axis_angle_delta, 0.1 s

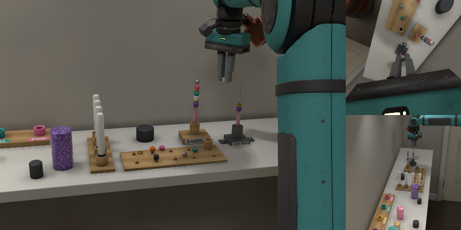R 804 -70 959, 0 1 -100, 71 70 0, 12. Camera -273 253 1256, 93 -16 -34, -16 -99 2

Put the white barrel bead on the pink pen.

position: 1.5 -4.4 0.3; rotation: -0.09 0.01 -1.00 8.0; gripper: 0.0
